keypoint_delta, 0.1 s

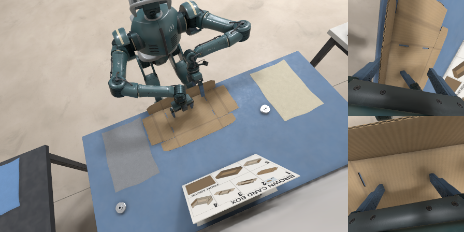R -59 981 486, 0 100 -1, 89 0 46, 110. L 41 915 583, 19 87 -46, 34 -50 -80, 110. Base. Camera 1776, -10 90 42, 99 11 0

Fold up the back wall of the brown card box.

R499509501496500498504500503 L505494488498502504500498497
